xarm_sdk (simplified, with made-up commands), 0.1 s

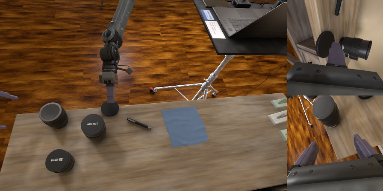R 525 -78 967, -1 63 -77, 95 -23 -20, 94. L 468 279 890, 86 -4 -51, 49 -22 85, 0. Camera 814 312 1515, -49 16 -86, 14 98 10
right.set_servo_cartesian([525.4, -77.8, 966.7, -165.4, -36.9, 67.3])
right.set_gripper_position(850)
left.set_servo_cartesian([468.2, 278.7, 890.1, 120.9, -9.8, 81.4])
left.set_gripper_position(0)

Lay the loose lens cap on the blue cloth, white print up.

right.set_servo_cartesian([525.3, -77.9, 966.4, -165.4, -36.9, 67.3])
left.set_servo_cartesian([448.7, 275.0, 888.5, 112.2, -7.6, 84.2])
left.set_gripper_position(307)
